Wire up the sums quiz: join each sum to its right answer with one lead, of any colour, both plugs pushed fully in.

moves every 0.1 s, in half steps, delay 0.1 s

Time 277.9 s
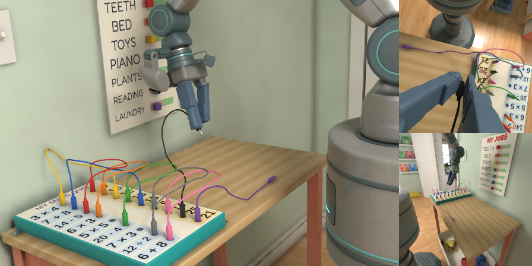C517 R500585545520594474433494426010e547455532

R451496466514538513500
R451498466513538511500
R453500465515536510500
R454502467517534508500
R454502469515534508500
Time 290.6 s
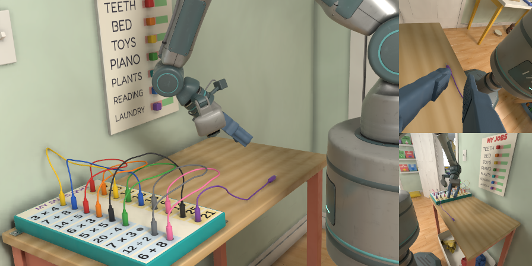C517 R532601565572567516529492404028e530473536

R537532521506462484500
R537532521508464483500
R537534523510464483500
R535534524510462485500
R533536524511462487500
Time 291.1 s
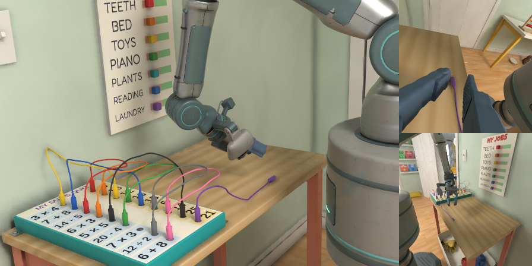C517 R541610571572554544557491418028e522482534

R531536523511464487500
R529538523511464487500
R523536523511468489500
R520536519511474493500
R515532517507482496500
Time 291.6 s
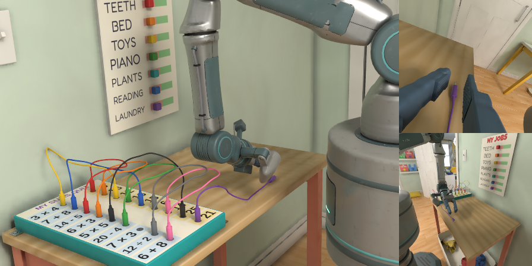C517 R548620577560541569578490438028e513496532

R512528513503490497500
R508516506
hold
hold
hold
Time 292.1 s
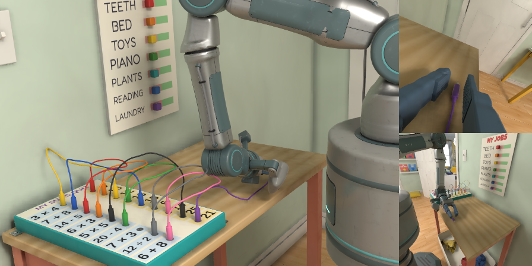C517 R550625580556539573582490443028e510505533

hold
hold
hold
R501498498
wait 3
R501502504500496500490
R502508506500492500500
R504516507
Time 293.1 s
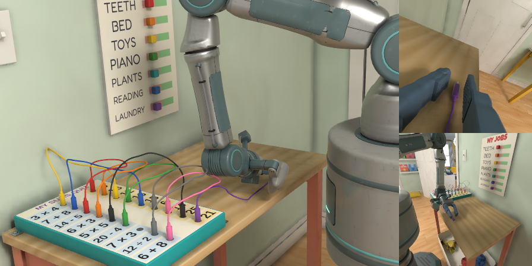C517 R550625580555539574582490444025e510505533

R504518505
R503518503
R502512501
R502506499
hold
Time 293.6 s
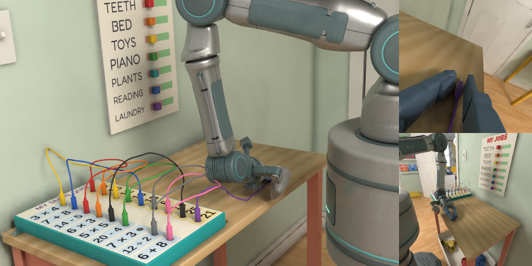C517 R551630581553539575583490446018e509510535

hold
R501500498500498500482
hold
R501500498500500500500
hold
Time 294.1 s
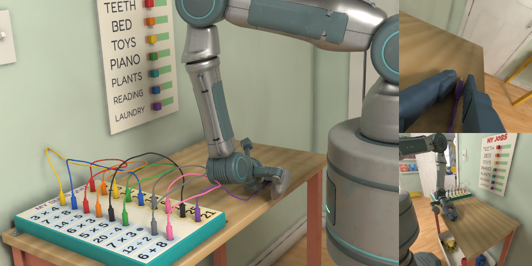C517 R551630581553539576584491446013e509510534

hold
hold
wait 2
R495480491497506503500
R491462484493514504500
R488452478489526507500
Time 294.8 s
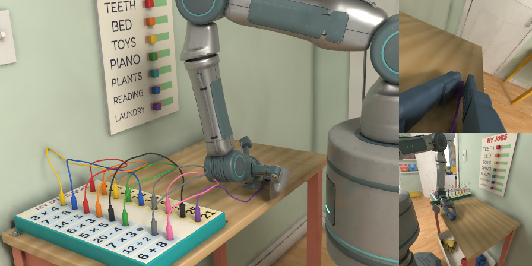C517 R550628580555540574582491444010e509509534

R490454478488534509500
R490452478489536511500
R490454478489536513500
R490454478489538513500
R489454476489538513500
